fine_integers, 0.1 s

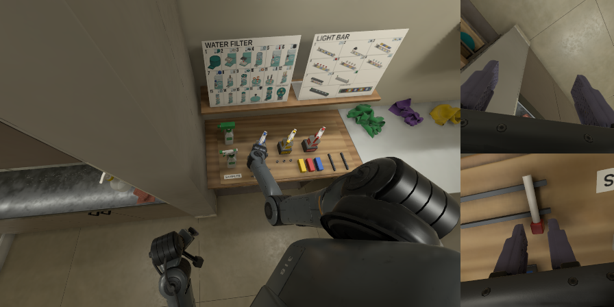R 330 -432 901, -1 0 -100, 71 71 0, 29. L 310 91 1148, 0 0 -100, 0 100 0, 94. Base. Head -50 65. Camera 199 -47 1886, 28 -33 -90, -77 -64 0
32987,-43246,90097,-11967,-29001,48,2900,30966,9072,114765,0,31415,-3,9400,0,0,0,-8723,11264

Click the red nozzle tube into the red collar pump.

33016,-43285,88933,-11972,-29015,51,2900,30965,9081,114763,0,31416,0,9400,0,-1,0,-8720,11264
